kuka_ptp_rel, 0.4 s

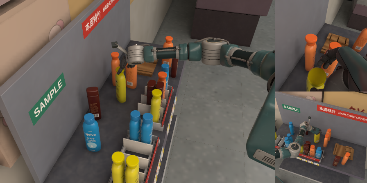R joints 70 27 -78 59 28 -70 121, 777 -227 218, 45 15 -88, 35 -94 1, 52, tips 15 14 124, 24 80 125, 6 82 125, -10 40 66, -21 39 59. Torso joints 880. Base. Camera 119 600 975, 42 -63 -65, -83 -56 1

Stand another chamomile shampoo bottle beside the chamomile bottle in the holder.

PTP_REL {A1 -0.33, A2 -0.79, A3 0.03, A4 -1.48, A5 -0.30, A6 0.84, A7 -0.05}
GRIP(43.9)
SET_thumb({thumb_x 0.1, thumb_y 5.3, thumb_z 0.0})
SET_index({index_x 0.0, index_y -4.2, index_z 0.0})
SET_middle({middle_x 0.0, middle_y -3.8, middle_z 0.0})
SET_ring({ring_x 0.1, ring_y 1.3, ring_z -0.1})
